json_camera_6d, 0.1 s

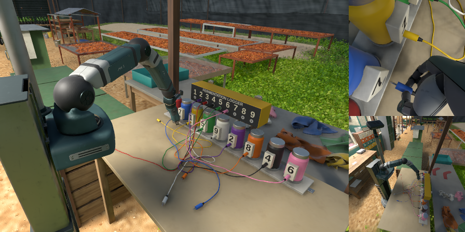R -3 19 1353, -12 27 96, 34 92 -22, 0, tips 16 37 105, 18 59 107, 6 41 64. Base. Camera 1540, 0 -89 -46
{"arm": {"position": [-0.003, 0.019, 1.353], "rotation": [0.934, -0.297, 0.200, 0.338, 0.915, -0.219], "gripper": 0.000, "thumb": [0.016, 0.037, 0.105], "index": [0.018, 0.059, 0.107], "middle": [0.006, 0.041, 0.064]}, "base": [0.000, 0.000, 0.000]}

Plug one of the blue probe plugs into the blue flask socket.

{"arm": {"position": [-0.003, 0.017, 1.353], "rotation": [0.924, -0.292, 0.247, 0.352, 0.903, -0.248], "gripper": 0.000, "thumb": [0.019, 0.049, 0.098], "index": [0.021, 0.048, 0.100], "middle": [0.006, 0.041, 0.064]}, "base": [0.000, 0.000, 0.000]}
